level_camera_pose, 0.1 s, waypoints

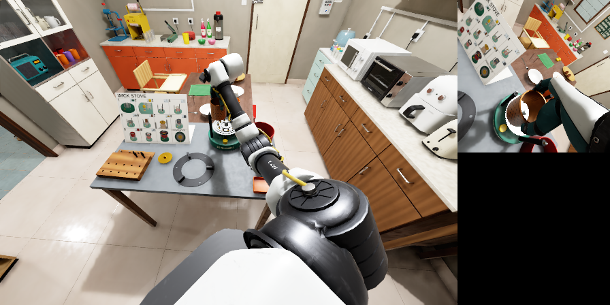R -51 404 664, -1 100 0, -44 0 90, 69, tips 15 4 124, 24 89 125, 6 88 125, -10 42 56, -22 42 52. Base. Head -41 49. Camera 713, 0 76 65, 100 0 0
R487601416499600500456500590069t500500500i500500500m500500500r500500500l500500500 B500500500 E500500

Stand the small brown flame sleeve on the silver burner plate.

R494605430500600501463499593055t501516500i499492500m500492499r501499500l501499501 E504499
